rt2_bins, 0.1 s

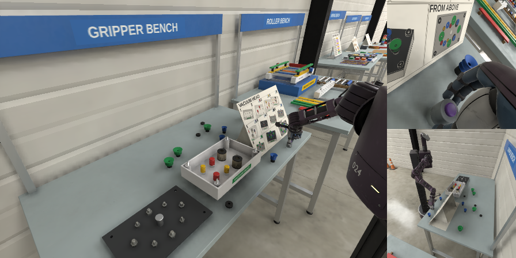R 35 -644 30, 0 0 -100, -45 -89 0, 31, tips 13 15 105, 20 60 106, 6 57 106, -9 34 55, -18 33 50. Base. Camera 430 363 635, 12 -87 -47, -99 -12 -3

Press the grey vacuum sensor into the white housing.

0 128 128 128 128 128 128 222 128 129 128 128 126 128 128 127 128 128 128 128 128 128 128 128 128 128
